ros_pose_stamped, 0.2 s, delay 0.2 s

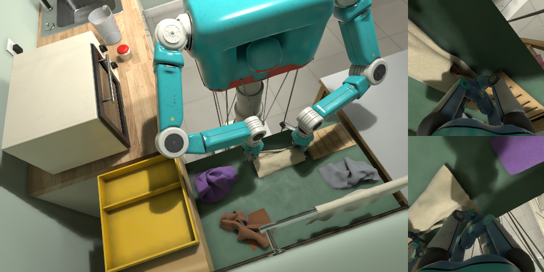R 288 -91 806, 0 1 -100, -99 -17 0, 0, tips 0 0 118, -17 0 79, 0 9 122, 11 0 102. L 299 119 768, 1 1 -100, -100 2 -1, 0, tips 0 -2 114, -17 0 77, 0 -11 122, 11 0 98. Base. Camera 670 -264 1773, -48 0 -88, 25 96 -14
right_pose: {position: {x: 0.2878, y: -0.0906, z: 0.8058}, orientation: {x: -0.766, y: 0.643, z: 0.003, w: 0.002}}
right_gripper: {position: 0.0000}
right_thumb: {thumb_x: 0.0000, thumb_y: -0.0004, thumb_z: 0.1179}
right_index: {index_x: -0.0172, index_y: 0.0000, index_z: 0.0786}
right_middle: {middle_x: 0.0000, middle_y: 0.0093, middle_z: 0.1223}
right_ring: {ring_x: 0.0108, ring_y: 0.0000, ring_z: 0.1017}
left_pose: {position: {x: 0.2988, y: 0.1189, z: 0.7683}, orientation: {x: -0.699, y: 0.715, z: 0.002, w: 0.007}}
left_gripper: {position: 0.0000}
left_thumb: {thumb_x: 0.0000, thumb_y: -0.0025, thumb_z: 0.1138}
left_index: {index_x: -0.0175, index_y: 0.0000, index_z: 0.0770}
left_middle: {middle_x: 0.0000, middle_y: -0.0108, middle_z: 0.1222}
left_ring: {ring_x: 0.0111, ring_y: 0.0000, ring_z: 0.0984}
base: {forward: 0.0000, left: 0.0000, turn_left: 0.000}

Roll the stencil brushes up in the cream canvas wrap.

right_thumb: {thumb_x: 0.0000, thumb_y: 0.0044, thumb_z: 0.1146}
right_index: {index_x: -0.0176, index_y: 0.0000, index_z: 0.0794}
right_middle: {middle_x: 0.0000, middle_y: -0.0013, middle_z: 0.1162}
right_ring: {ring_x: 0.0136, ring_y: 0.0000, ring_z: 0.0984}
left_pose: {position: {x: 0.2931, y: 0.1218, z: 0.7792}, orientation: {x: -0.699, y: 0.715, z: 0.002, w: 0.007}}
left_thumb: {thumb_x: 0.0000, thumb_y: -0.0054, thumb_z: 0.1127}
left_index: {index_x: -0.0173, index_y: 0.0000, index_z: 0.0792}
left_middle: {middle_x: 0.0000, middle_y: -0.0037, middle_z: 0.1190}
left_ring: {ring_x: 0.0150, ring_y: 0.0000, ring_z: 0.0930}
base: {forward: 0.0003, left: 0.0000, turn_left: 0.000}
